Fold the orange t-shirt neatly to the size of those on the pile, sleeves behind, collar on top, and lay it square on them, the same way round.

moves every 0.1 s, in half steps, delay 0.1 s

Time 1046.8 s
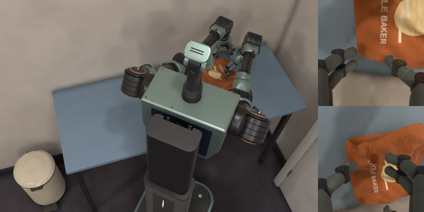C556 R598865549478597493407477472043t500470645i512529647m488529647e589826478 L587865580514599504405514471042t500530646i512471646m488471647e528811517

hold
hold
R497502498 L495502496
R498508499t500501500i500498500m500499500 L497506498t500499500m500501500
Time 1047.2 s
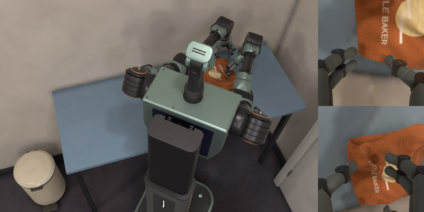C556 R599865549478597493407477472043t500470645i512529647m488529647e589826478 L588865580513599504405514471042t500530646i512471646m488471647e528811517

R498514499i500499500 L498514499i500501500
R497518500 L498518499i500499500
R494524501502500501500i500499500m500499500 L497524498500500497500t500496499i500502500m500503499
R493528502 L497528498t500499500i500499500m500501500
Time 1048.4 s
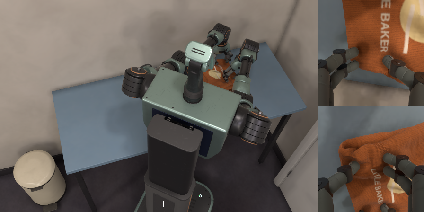C556 R597877551477597495407477472037t500473645i512527646m488527647e589827477 L587878581515599503405515471037t500527645i512473646m488473646e527809519

Rt500498501 L497506498
hold
Rt500497501
Rt500502500i500497500m500498500 Lt500498500i500502500m500503500
R496508499t500510497i500491498m500492498 Lt500489497i500509498m500509498
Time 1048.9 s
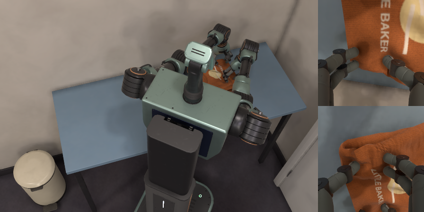C556 R597878551478597496407477472036t500474645i512527646m488527646e589827477 L587878581515599503405515471036t500527645i512473646m488473646e527808520

Rt500517494i500486496m500486496 Lt500481494i500515496m500515496
Rt500517494i500487496m500487496 Lt500481494i500514496m500515496
Rt500508499i500493499m500493499 Lt500490497i500508498m500508498
Rt500500502i500498501m500499501 Lt500499502i500502501m500502501
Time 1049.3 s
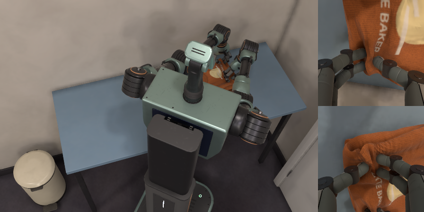C556 R597879551477597495407476472008t500490640i512515643m488515643e589827477 L587880581515599503405515471005t500509640i512487643m488487643e527809519

Rt500496503i500500501m500501502 Lt500504503i500499502m500499502
Rt500496503i500501501m500502502 Lt500505503i500498502m500498502
Rt500496502i500501501 Lt500505502m500498501
Rt500493502i500504501m500503501 Lt500507502i500496501m500495501
Rt500490503i500506501m500505501 Lt500510503i500493502m500492502
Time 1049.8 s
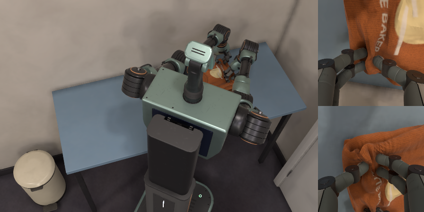C556 R596879551477597495407476472011t500488642i512515645m488516645e589827477 L587879581515599503405515471009t500512642i512486645m488486645e527809519

Rt500489503i500507501m500506501 Lt500511503i500492502m500492502
Rt500489503i500505501 Lt500511503m500495501
R501502498t500489503 Lt500510502
Rt500488503 Lt500509502i500499500
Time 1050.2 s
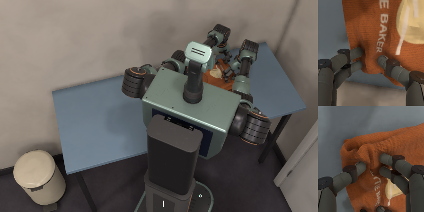C556 R596878551477597495407476472021t500483643i512521646m488521646e589827477 L587879581515599503405516471023t500519644i512479647m488479647e527809519

Rt500488503 Lt500509502m500499500
Rt500492503 Lt500505502i500501500m500501500
Rt500501501i500497499m500497499 Lt500497500i500505499m500504499
Rt500507499i500492498m500492498 Lt500490497i500509497m500509497
Rt500511497i500489497m500489497 L497504498t500486495i500512496m500512496
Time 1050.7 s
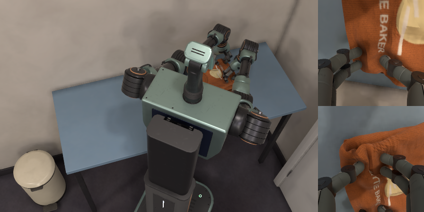C556 R596878551477597495407476472023t500482644i512522646m488522646e589827477 L587879581515599503405515471025t500521645i512479647m488479647e527809519

R500504497t500508498m500492498 Lt500491497i500508498m500508498
Rt500503500i500496500m500496500 Lt500498500i500503500m500503500
Rt500498502i500499501m500500501 Lt500503502i500499501m500499501
Ri500500501 L496498495t500503502i500499501m500499501
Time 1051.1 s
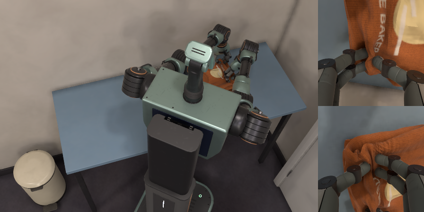C556 R597879551477597495407476472006t500490642i512514644m488513644e589827477 L587880581515599503405515471005t500511641i512488644m488488644e527808520

Rt500496502i500501501m500502501 Lt500504502i500498501m500498501
Rt500494502i500503501m500504501 Lt500506503i500496502m500496502
Rt500492502i500504501m500505501 Lt500507503i500494502m500494502
Rt500491503i500504501m500504501 Lt500508503
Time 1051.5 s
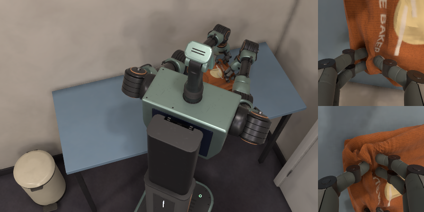C556 R597879551477597495407476472009t500488643i512515646m488515645e589827477 L587879581515599503405515471009t500513643i512486645m488486645e527809519

Rt500490503i500504501 Lt500508503
Rt500494503i500501501 Lt500505502i500501500m500501500
Rt500499501i500497499m500498500 Lt500499500i500504499m500504499
R501504498t500503499i500494498m500495498 Lt500495499i500507498m500506498
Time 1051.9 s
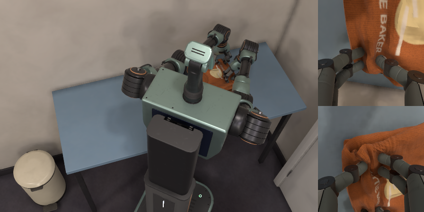C556 R596879551477597495407476472016t500486644i512519647m488518646e589827477 L587879581515599503406516471016t500516644i512482647m488482647e527809519

Rt500506498i500492497m500493498 Lt500494498i500507498m500507498
Rt500503500i500495499m500495499 Lt500496499m500504499
Rt500503500i500495499 Lm500503499
Rt500508497i500492497m500493498 Lt500496499i500504499m500504499
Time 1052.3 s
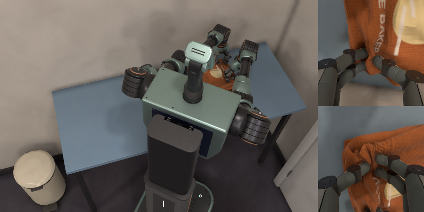C556 R596879551477597495407476472006t500490642i512513645m488513645e589827477 L587879581515599503405515471006t500511643i512488645m488488645e527809519

Rt500511496i500489497m500491497 Lt500494498i500505498m500505498
Rt500512495i500488496m500490496 Lt500487494i500511496m500510496
Rt500514493i500486495m500488495 Lt500485493i500513495m500512495
Rt500516491i500484493m500486494 Lt500485493i500513495m500513495
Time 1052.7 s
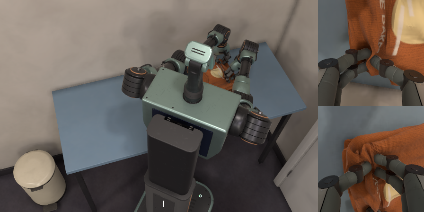C556 R596879551477597495407476472002t500493643i512512645m488511645e589827477 L587879581515599503405515471000t500507642i512492644m488492644e527809519

Rm500485494
R500502497t500517491i500484493 Lt500485492i500513494
Lm500514494
L497500498t500484492
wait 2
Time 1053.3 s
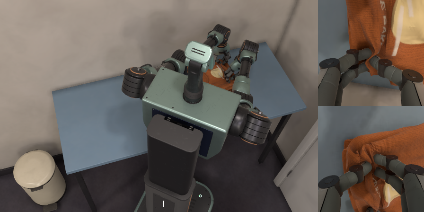C556 R596879551477597495407476472001t500493642i512511645m488511645e589827477 L587880581515599503405515471000t500506642i512493644m488492644e527809520

Lt500484491i500514494
hold
hold
Lm500515494
hold
hold
Lm500515493
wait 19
R500500497 L496496495
R498496499 L496494495
R498490499 L495488496
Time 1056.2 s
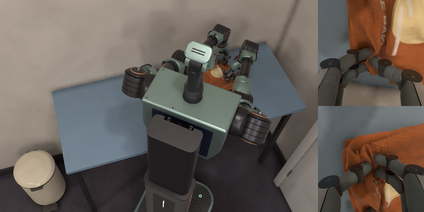C556 R597879551477597495407476472001t500493643i512511645m488511645e589827477 L587879581515599503406515471000t500506642i512493645m488493645e527809519

R498484496 L495484496
R498480496i500484493 L496480495t500483491
R497478498m500485493 L496476495
R497474498 L495474496i500514494
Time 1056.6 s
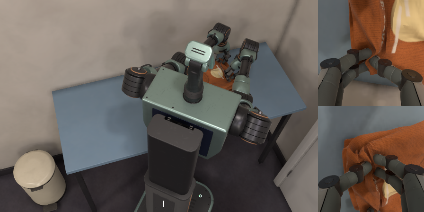C556 R596876551477597495407476472001t500493643i512511645m488511645e589827477 L587876581515599503405515471000t500506643i512493645m488493645e527811518

R497474498 L495474496
R497474498 L495474496i500515493
R497476498 L495476496
R497476498 L496476495
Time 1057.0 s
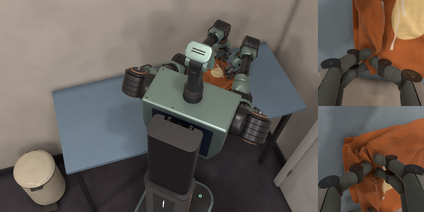C556 R596871551477597495407476472001t500493643i512511645m488511645e588827478 L586871581515599503405515471000t500506643i512493645m488493645e527812517

R497478498 L498476496
R498480499 L497480498
R500484497 L497482498
R498488496 L497488498
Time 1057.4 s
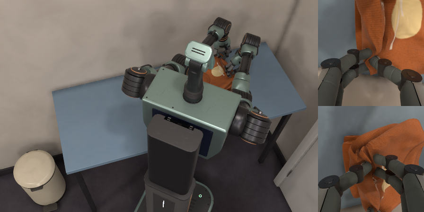C556 R596867551477597495407476472001t500493643i512511645m488511645e588826478 L586867581515599503405515471000t500506643i512493645m488493645e527813517

R497492498 L498492496
hold
L498496496
R500498497
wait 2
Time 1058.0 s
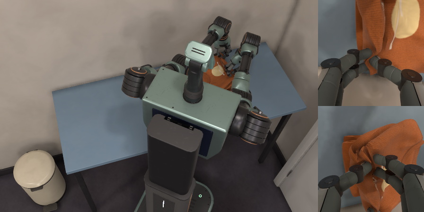C556 R595866551477597495407476472001t500493643i512511645m488511645e587826478 L586866581515599503405515471000t500506643i512493645m488493645e527813517

hold
R500494497 L498496499
R500486497e505484504 L498488499e499484504
R500476497e505472504 L497474498e499472504
R500464497e505460504 L498464496e499460504
R498456496e505454504 L498454496e499454504
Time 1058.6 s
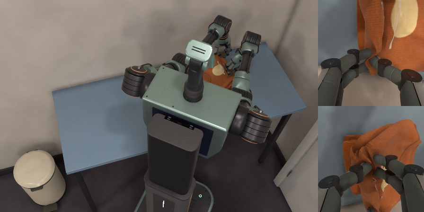C556 R596863551477597495407476472001t500493643i512511645m488511645e588823478 L586864581515599503405515471000t500506643i512493645m488493645e527810517

R498444499e505450506 L498444496e499450504
R498446499e505450506 L498446496e499452504
R498454499e505454504 L498454496e499452504
R498458496e503454502 L498458499e499454504
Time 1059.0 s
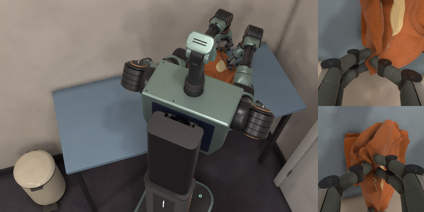C556 R596853551477597495407476472001t500493643i512511645m488511645e588814479 L586853580515599503405515471000t500506643i512493645m488493645e527802517

R498456496e505454504 L498456499e499452504
R500458497e505454504 L497458498e499454504
R500456497e505454504 L498456496e499454504
R500458497e505454504 L498458496e499454504
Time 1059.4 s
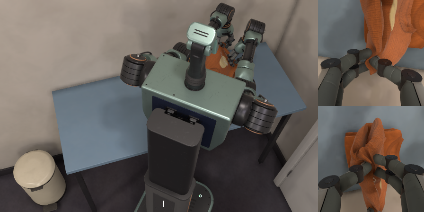C556 R596844551477597495407476472001t500493643i512511645m488511645e588806479 L586844581515599503405515471000t500506643i512493645m488493645e527793517

R498456499e505454504 L498454496e499452504
R497460498e505454504 L497458498e499454504
R498460496e503456502 L497460498e499454504
R498458496e506454502 L498458496e499452504
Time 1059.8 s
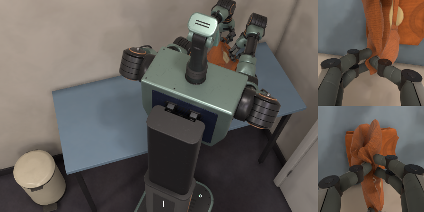C556 R596836551477597495407476472001t500493643i512511645m488511645e588797479 L586836581515599503405515471000t500506643i512493645m488493645e527784517

R500456497e505452504 L498456496e499450504
R500454497e505450504 L498452496e499450504
R500454497e505452504 L497454498e499450504
R498454496e505452504 L497456498e501450506
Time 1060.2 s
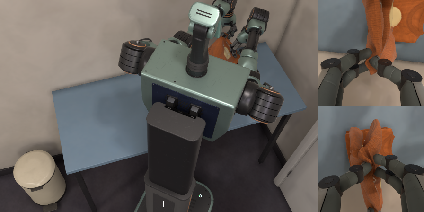C556 R596827551477597495407476472001t500493643i512511645m488511645e588788479 L586827581515599503405515471000t500506643i512493645m488493645e527775517

R498462496e506454502 L498462496e499452504
R497470498e504458501 L498470496e499454504
R500482497e506472502 L498482496e499468504
hold
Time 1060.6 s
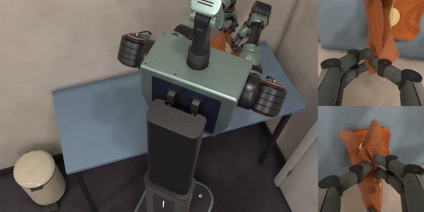C556 R596819551477597495407476472001t500493643i512511645m488511645e587779478 L586819581515599503405515471000t500506643i512493645m488493645e527766516

R500498497
hold
hold
hold
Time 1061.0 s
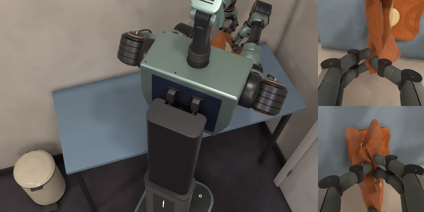C556 R596819551477597495407476472001t500493643i512511645m488511645e588778478 L586819581515599503405515471000t500506643i512493645m488493645e527765517

hold
hold
hold
hold
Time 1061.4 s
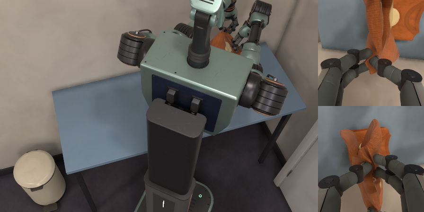C556 R596818551477597495407476472001t500493643i512511645m488511645e587778478 L586819581515599503405515471000t500506643i512493645m488493645e527765517

hold
hold
hold
hold
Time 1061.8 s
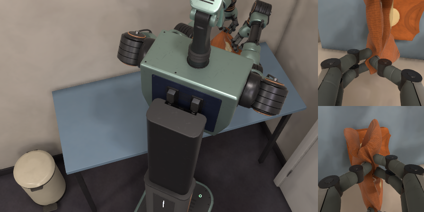C556 R596819551477597495407476472001t500493643i512511645m488511645e588778478 L586819581515599503405515471000t500506643i512493645m488493645e527765517

hold
hold
hold
hold
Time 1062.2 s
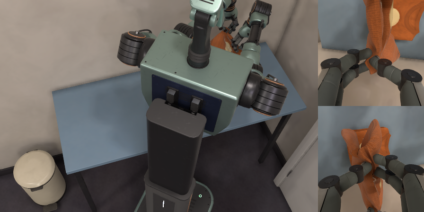C556 R596818551477597495407476472001t500493643i512511645m488511645e588778478 L586819581515599503405515471000t500506643i512493645m488493645e527765517

hold
hold
hold
hold
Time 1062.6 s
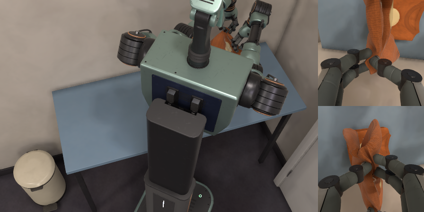C556 R596818551477597495407476472001t500493643i512511645m488511645e588778478 L586819581515599503405515471000t500506643i512493645m488493645e527765517

hold
hold
hold
B499499503
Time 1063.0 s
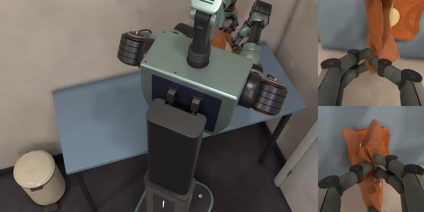C556 R596818551477597495407476472001t500493643i512511645m488511645e588778478 L586819581515599503405515471000t500506643i512493645m488493645e527765517

B496497511
B491494523
B486491535
L496494492501502498500 B483488545
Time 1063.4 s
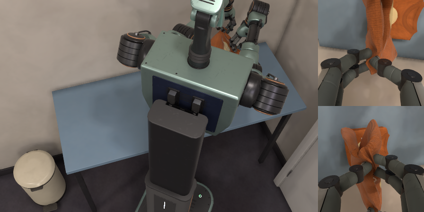C556 R592819552477597494408476469001t500493643i512511645m488511645e586778478 L582819581515599503406515468000t500506643i512493645m488493645e524766515

L495492491 B480486554
B477484562
Ri500484493 B474482570
B472480576
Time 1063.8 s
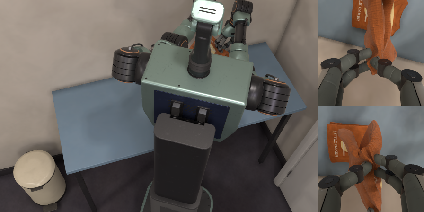C556 R573818550478597491414476455001t500493643i512510645m488511645e579779477 L559818578515599506412516455000t500506643i512493645m488493645e512766504

B471479578
B471478579
B471479579
Rt500517491m500484493 Lm500515493 B471479580
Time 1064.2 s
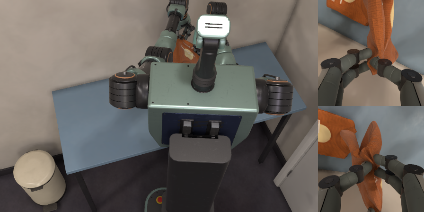C556 R547818544481597486426476437000t500493643i512510645m488511645e569778474 L526818567513599509425516436000t500506643i512494645m488493645e498766485

B472480575
B474481571
B476483564
B480486556
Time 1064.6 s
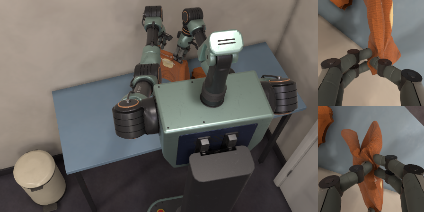C556 R523818532485597482442476422000t500493643i512510645m488511645e560778469 L498818550511599512441516421000t500506643i512494645m488493645e489766463

B483488547
B487491536
Ri500484493 Lm500515493 B491494523
B495497512
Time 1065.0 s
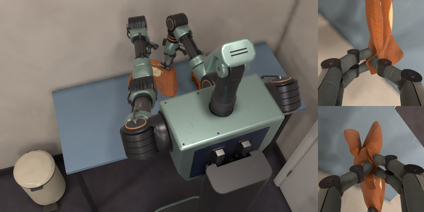C556 R510818522487597480454476415000t500493643i512510645m488511645e555778465 L482818536509599513453516413000t500506643i512494645m488493645e485766449

hold
hold
hold
L501498496
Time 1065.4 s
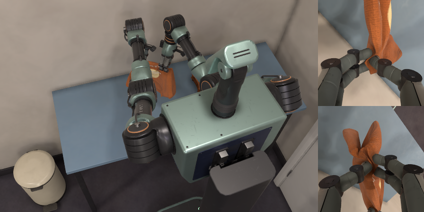C556 R508818521488597480455476414000t500493643i512510646m488510645e555778465 L480818534509599513454516412000t500506643i512494645m488493645e485766447

hold
hold
hold
hold
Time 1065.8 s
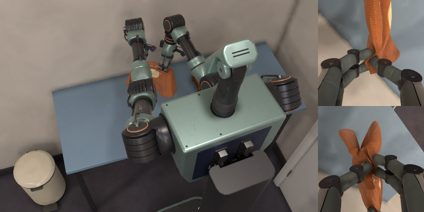C556 R508818521488597480455476414000t500493643i512510646m488510645e555778464 L480819534509599513454516412000t500506643i512494645m488493645e485766447

hold
hold
hold
hold
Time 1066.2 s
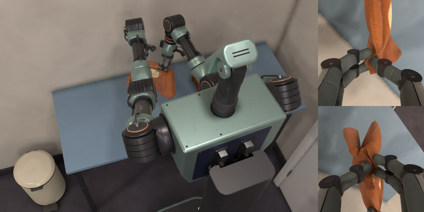C556 R508819521488597480455476414000t500493643i512510646m488510645e555778464 L480819534509599513454516412000t500506643i512494645m488493645e485766447

hold
hold
hold
L501498496
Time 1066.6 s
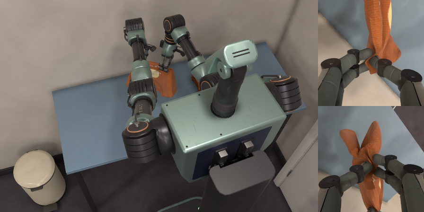C556 R508818520487597480455476414000t500493643i512510646m488510645e555778464 L480819534509599513454516412000t500506643i512494645m488493645e485766447

hold
hold
hold
hold
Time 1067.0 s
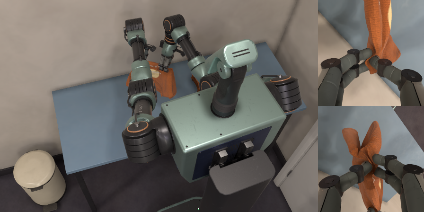C556 R508818521488597480455476414000t500493643i512510646m488510645e555778464 L480819534509599513454516412000t500506643i512494645m488493645e485766447

hold
hold
hold
hold
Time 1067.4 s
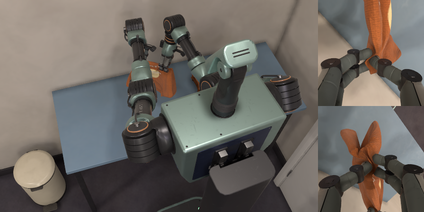C556 R508818521487597480455476414000t500493643i512510646m488510645e555778464 L480819534509599513454516412000t500506643i512494645m488493645e485766447

hold
hold
hold
hold
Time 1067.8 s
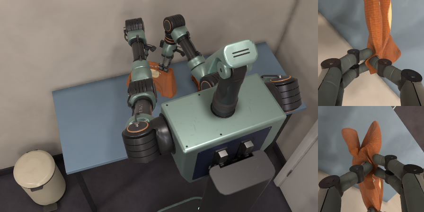C556 R508818521488597480455476414000t500493643i512510646m488510645e555778464 L480819534509599513454516412000t500506643i512494645m488493645e485766447

hold
hold
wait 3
R502496501503496500500 L500496497501496498500
R501494506506494499500 L497492500501492498500
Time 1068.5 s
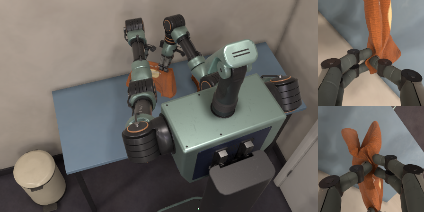C556 R508818521488597480455476414000t500493643i512510646m488510645e555778464 L480819534509599513454516412000t500506643i512494645m488493645e485766447

R497492513508490499500 L494490505502490497500
R497490520511488499500 L493488509504488495500
R498486526515486497500 L490488513505486494500
R497484530518484496500 L487486513506484492500
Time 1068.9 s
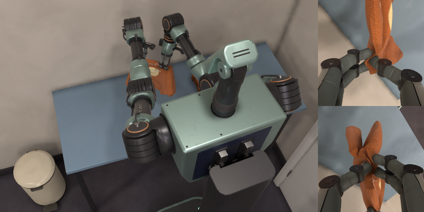C556 R508817524489598484461481410000t500493643i512510646m488510645e554777465 L479817536510598516461518410000t500506643i512494645m488493645e484765448

R496482535520482498500 L489484514506482492500
R497484533518480499500 L490482513506482492500
R497484533518480499500 L490482513506482495500
R497484533520482498500 L490484513508482496500
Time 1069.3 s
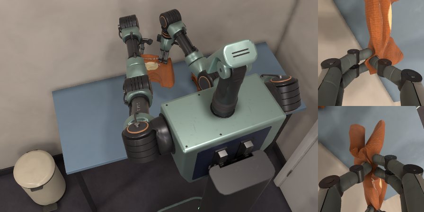C556 R506815532492600496473494404000t500493643i512509645m488510645e552773467 L476815540513597521474524406000t500506643i512494645m488493645e481763448

R494484534520482498500 L492484514508482496500
R494484534518482499500 L492484514508482496500
R496482535518482499500t500518490 L492484514510482497500
R496484535518480499500 L493484512508482499500
